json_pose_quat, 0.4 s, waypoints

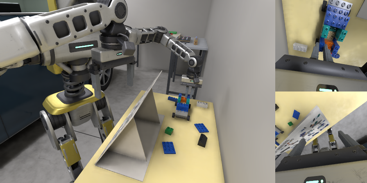R 339 -37 322, 0 0 -100, 0 -100 0, 110. L 329 500 89, 0 0 -100, -90 -44 0, 14. Base. Camera 690 -303 532, -62 64 -45, 71 70 3
{"right": {"position": [0.339, -0.037, 0.322], "rotation": [0.001, -1.000, 0.000, -0.001], "gripper": 0.110}, "left": {"position": [0.329, 0.500, 0.089], "rotation": [0.000, -0.850, 0.527, 0.000], "gripper": 0.014}, "base": [0.000, 0.000, 0.000]}

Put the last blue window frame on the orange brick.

{"right": {"position": [0.340, -0.035, 0.321], "rotation": [0.000, -1.000, 0.000, 0.000]}, "left": {"position": [0.329, 0.501, 0.088], "gripper": 0.006}}
